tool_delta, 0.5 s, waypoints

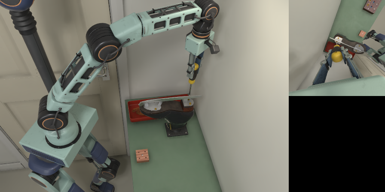R 205 689 724, 2 100 0, -70 1 -71, 32. Base. Camera 1891, 0 76 65, 100 0 0

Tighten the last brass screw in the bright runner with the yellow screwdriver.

R499499472499501410469 B500500500
